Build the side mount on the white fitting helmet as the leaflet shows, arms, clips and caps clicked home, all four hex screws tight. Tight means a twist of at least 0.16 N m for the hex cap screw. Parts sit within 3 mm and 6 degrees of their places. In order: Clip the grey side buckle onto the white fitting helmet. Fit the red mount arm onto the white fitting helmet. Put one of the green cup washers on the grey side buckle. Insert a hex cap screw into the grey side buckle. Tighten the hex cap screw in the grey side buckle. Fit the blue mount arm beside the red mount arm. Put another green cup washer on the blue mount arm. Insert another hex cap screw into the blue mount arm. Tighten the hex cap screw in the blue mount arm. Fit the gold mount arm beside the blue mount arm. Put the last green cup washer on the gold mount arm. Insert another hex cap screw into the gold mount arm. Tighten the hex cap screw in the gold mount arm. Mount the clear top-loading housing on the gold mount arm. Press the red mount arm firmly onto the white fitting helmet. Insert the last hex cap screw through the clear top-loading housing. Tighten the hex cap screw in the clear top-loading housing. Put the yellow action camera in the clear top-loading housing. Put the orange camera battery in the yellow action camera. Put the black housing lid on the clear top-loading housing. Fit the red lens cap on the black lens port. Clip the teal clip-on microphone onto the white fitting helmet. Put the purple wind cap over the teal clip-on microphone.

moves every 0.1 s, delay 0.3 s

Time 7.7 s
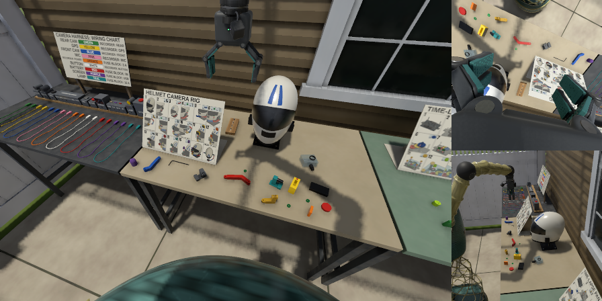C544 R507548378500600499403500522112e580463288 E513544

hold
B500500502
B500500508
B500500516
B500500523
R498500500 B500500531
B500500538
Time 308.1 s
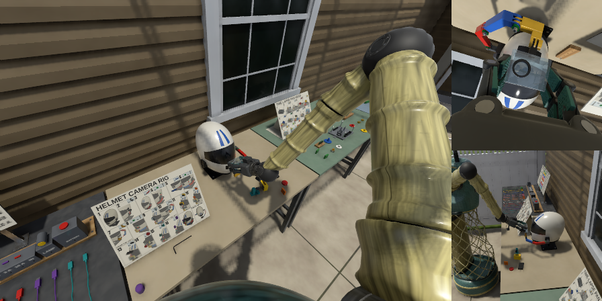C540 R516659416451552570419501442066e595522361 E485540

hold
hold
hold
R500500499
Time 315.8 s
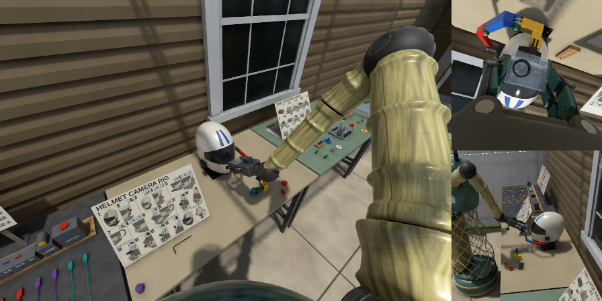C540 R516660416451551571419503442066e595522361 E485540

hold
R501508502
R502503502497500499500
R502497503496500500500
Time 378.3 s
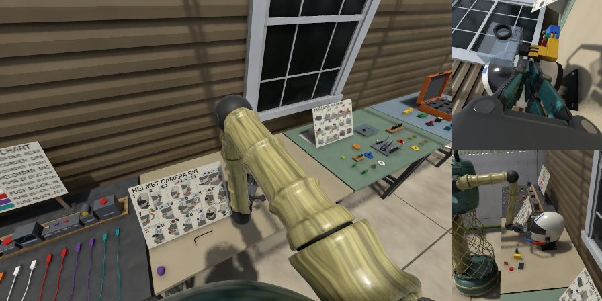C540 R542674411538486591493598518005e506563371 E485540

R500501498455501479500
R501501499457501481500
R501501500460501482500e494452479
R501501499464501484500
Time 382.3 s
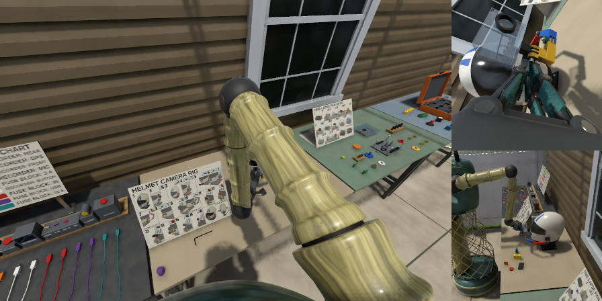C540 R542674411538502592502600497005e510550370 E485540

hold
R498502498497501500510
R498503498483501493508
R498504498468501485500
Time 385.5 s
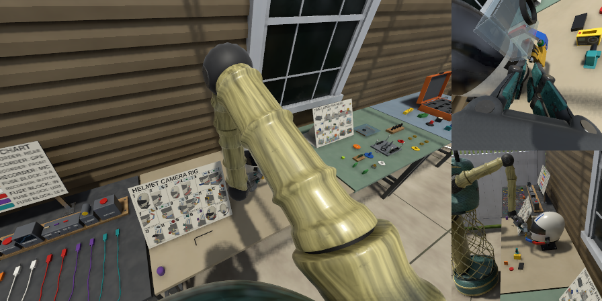C540 R542676410546547575531571436014e502529360 E485540

R500499501497501499500e501498499
R500499502515501507500e534500518
R500499502523500511500e546505525
R499498502529500514500
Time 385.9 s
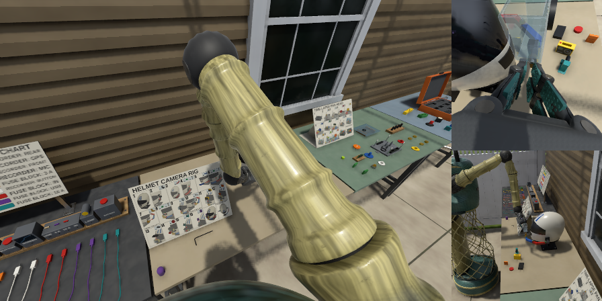C540 R542676409557564552540533415007e493523353 E485540

R498498501535500516500e518529520
R497498501539499518500
R498498500543499520500e507554522
R498498499545499522500
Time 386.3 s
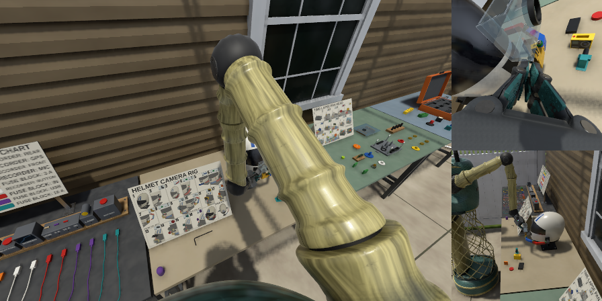C540 R542676410548550572531567433005e506525360 E485540

R498498498544499521500e496567514
R498499497541500519500e488564507
R498500497525500512500
R498501496510499505500
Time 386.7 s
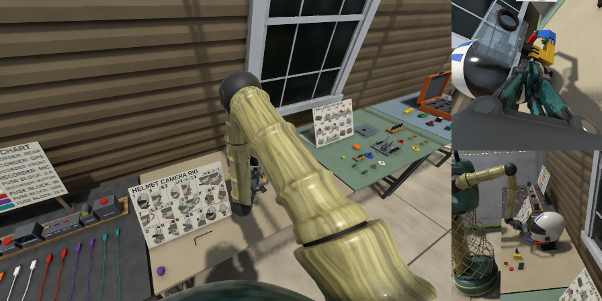C540 R542675411539516591510597479005e511546369 E485540

hold
hold
R498502497497501500510
R498503497483501493508
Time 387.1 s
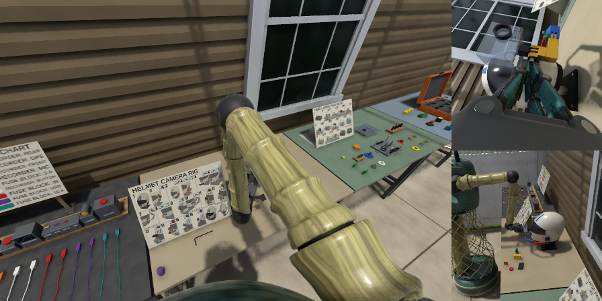C540 R542674411538486591493598518005e508562371 E485540

R498504497467501486500
R499501499459501481500
R500501499456501480500
R501502499457501481500
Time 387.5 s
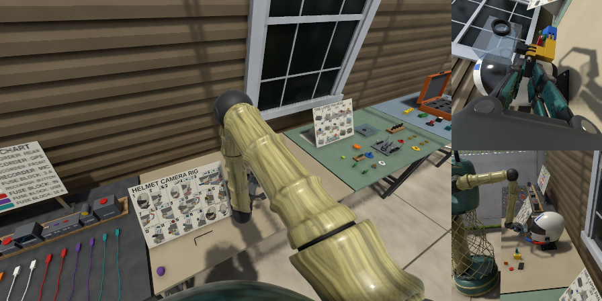C540 R542675410538500593501600500014e506559370 E485540

R501501499460501482500e495452480
R501500499464501484500
R501500499469501487500
R501500500472501488500e480487483
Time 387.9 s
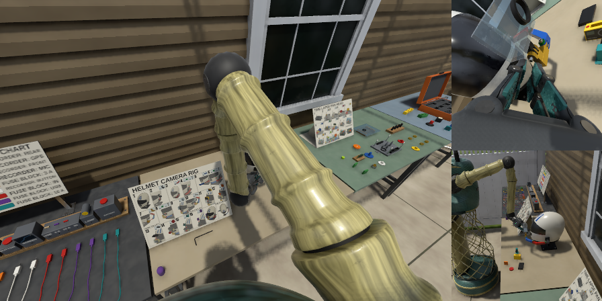C540 R542676410545543578528576442014e502534362 E485540

R501500500479501490486e478496485
R499499502497501499500e500498499
R499499502515501507500e533499517
R501499502523500511500e545504525
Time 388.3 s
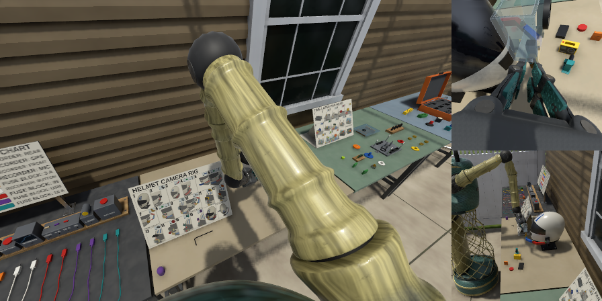C540 R542676409556563554540536416014e495523354 E485540

R500499502529500514500
R499497502534500516500e519528520
R498497500538499517500
R499497500542499519500e506554521
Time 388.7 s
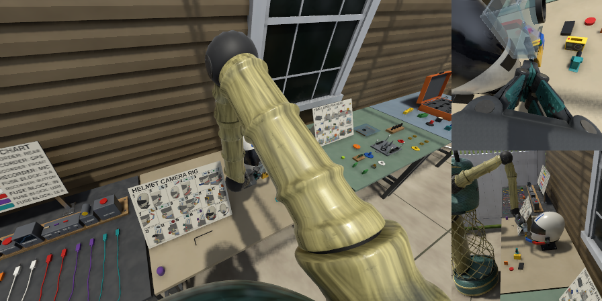C540 R542677409550556566534557425000e503524358 E485540

R500498500545499521500
R500498500545499521500e495570514
R500498499534500515500
R500499498517500507500
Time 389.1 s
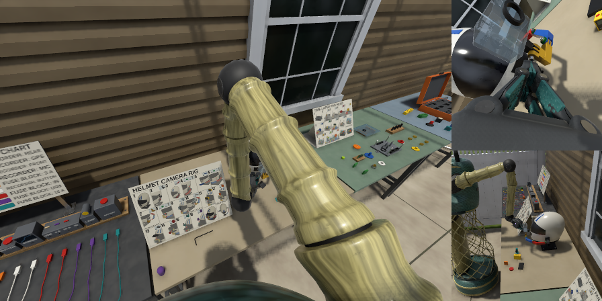C540 R542675411540522589513595471000e510539367 E485540

hold
hold
R501500499
R500500500500500500500
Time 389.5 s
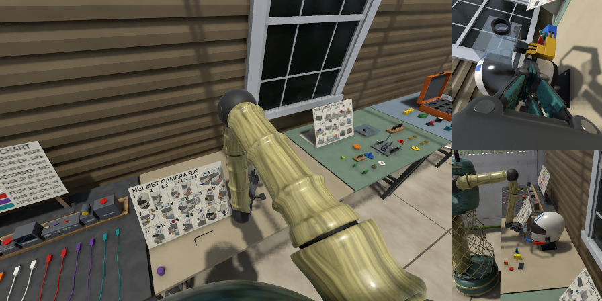C540 R542674410538494592496600509000e510558371 E485540

hold
hold
hold
hold
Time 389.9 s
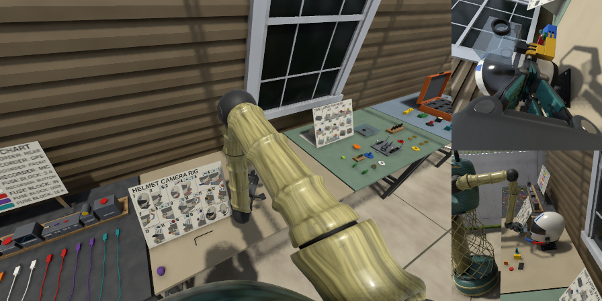C540 R541674410538494592496600509000e509559371 E485540

R499499499500500500514
R499499499497500499500
R500500498483501492500
R502500498467501484500
R502500498460500480500e496441484
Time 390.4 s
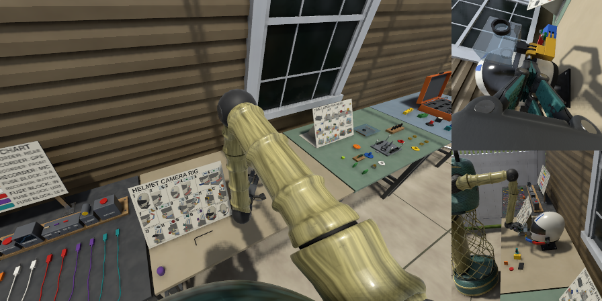C540 R541674410538494592496600509000e509559371 E485540

R501500498461500481500
R500501498475500489500
R500500499491501497500
hold
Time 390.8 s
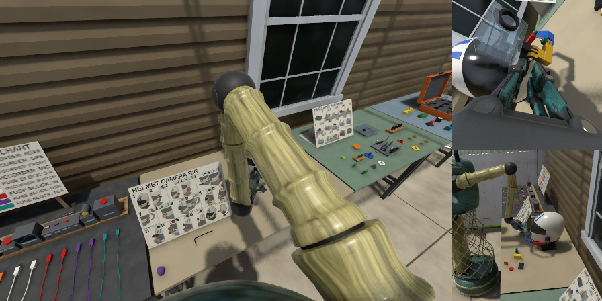C540 R542675410539518590512596476014e506542366 E485540

hold
hold
R500501500484500493500
R501502500469500485500e491468483
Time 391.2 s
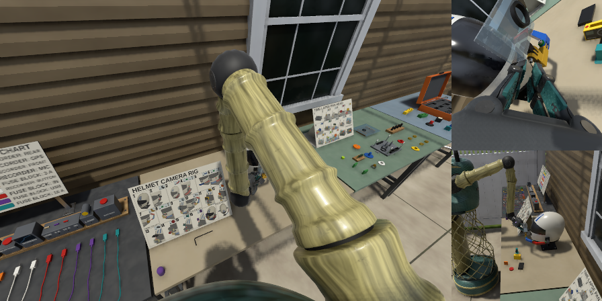C540 R542675409543539582524582448014e506533363 E485540

R501500499467501485500
R502500498471501487500
R502500500473501488486
R500500500488500495500
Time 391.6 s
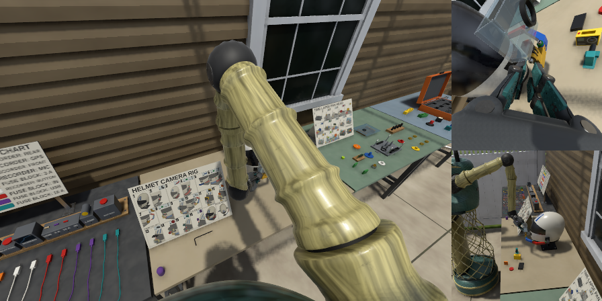C540 R542676409548551571532565431014e504526360 E485540

R499499501509500505500e523499511
R500499501521500510500e539504521
R500499501527500513500
R498499501533499516500e517526519
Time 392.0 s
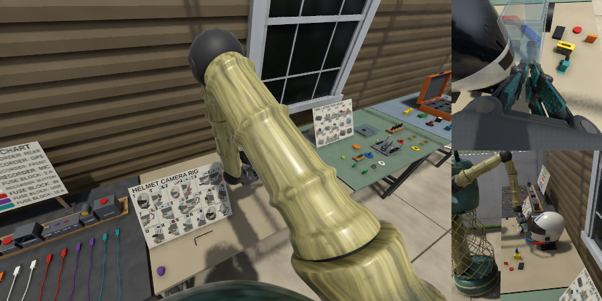C540 R543676409557564552540534415007e497522354 E485540

R497499501537499518500
R498498500540499519500e508550521
R498498500544499520500
R498498499545499521500
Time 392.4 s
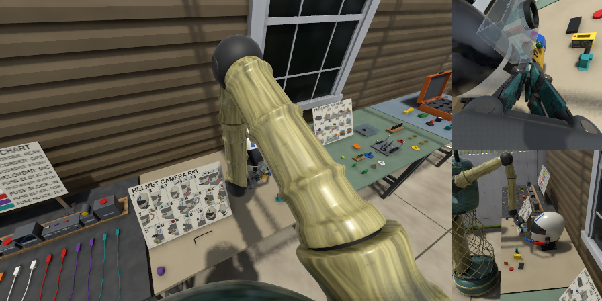C540 R542675410546549574530570435006e508527362 E485540

R498498498542499520510e495565511
R498500497518499509507e483530499
R497502498485500492500
R498500499465500482500
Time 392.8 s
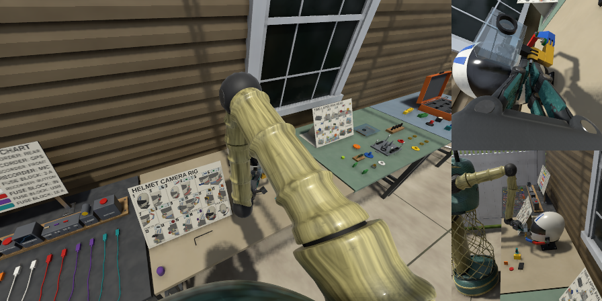C540 R542674410538508592504599490006e511550370 E485540

R500501498457500480500
R501501499456501480500e497438479
R501502499459501481500
R501501498463501483500
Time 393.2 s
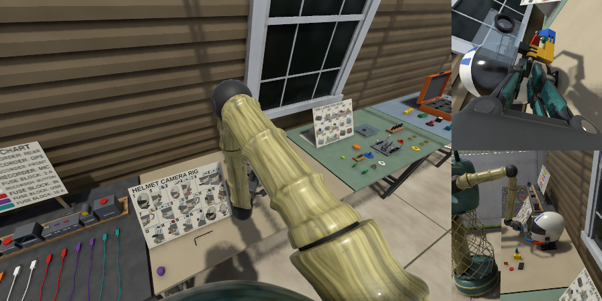C540 R542675410538513591509598482014e504548367 E485540

R500500498469501486500e485473481
R500500499474501489500
R502500500476501490500
R501500501485501494486e494494494
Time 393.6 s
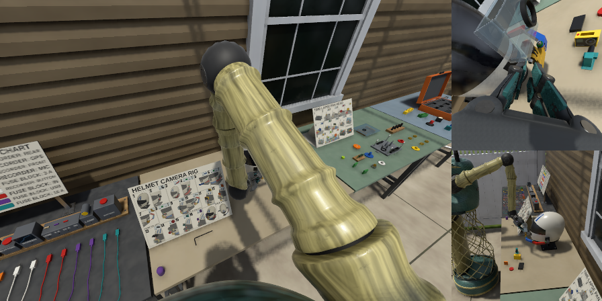C540 R542676409549552571533564430014e499526358 E485540

R500500500505501502500e525497512
R501500501519500509500e540502521
R501500502525500513500e530510519
R499499502531500515500e521521519
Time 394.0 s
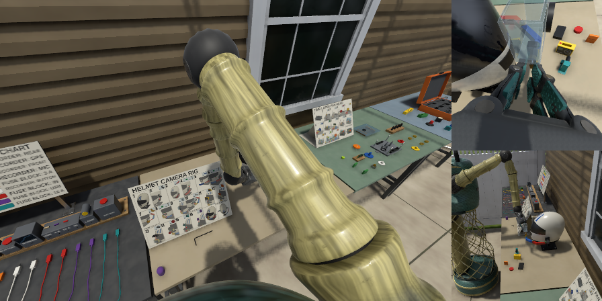C540 R543676409557564551540533414013e495522353 E485540

R498499502536499517500
R498499501540499519500e510546522
R499498501543499521500
R498498500545499521500
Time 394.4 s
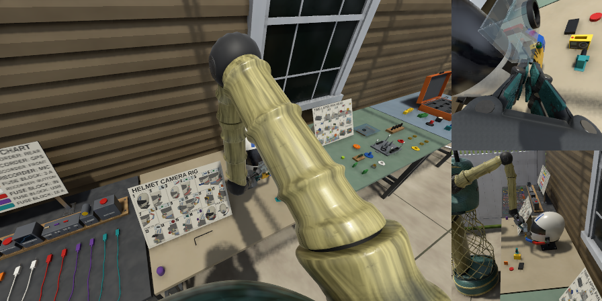C540 R542675409548551572531567432007e507526361 E485540

R498498499544499520500e498568514
R499499498535499516500e488554505
R499500498519499509500
hold
